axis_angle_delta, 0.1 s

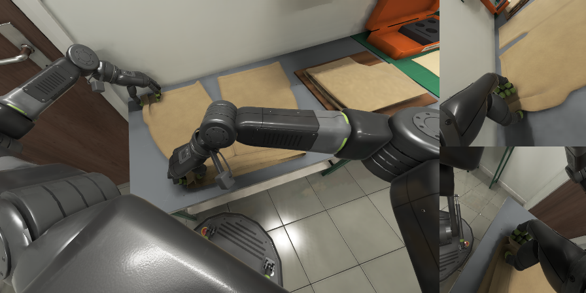R 218 209 15, 1 0 -100, -67 74 -1, 32, tips 15 28 122, 21 72 125, 4 77 124, -13 77 122, -28 79 109. L 408 539 15, 1 0 -100, -81 58 -1, 47, tips 15 -15 124, 21 -76 125, 4 -77 125, -12 -79 122, -27 -81 109. Base. Head 29 52. Camera 145 39 452, 39 29 -87, 47 -88 -9

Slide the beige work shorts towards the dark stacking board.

right position: 0.0 -0.1 -0.2; rotation: 0.37 0.93 -0.02 0.4; gripper: 1.9; thumb: 0.0 0.7 -0.1; index: 0.0 -0.4 0.0; middle: 0.0 -0.5 0.0; ring: 0.0 -0.7 0.0; little: 0.0 -0.6 0.0
left position: 0.1 -0.1 -0.4; rotation: 0.33 0.94 0.05 0.7; gripper: 3.7; thumb: 0.1 -1.2 -0.2; index: 0.0 0.4 -0.1; middle: 0.0 0.1 0.0; ring: 0.0 0.7 0.0; little: 0.0 0.6 0.0
base: 0.0 0.0 0.0
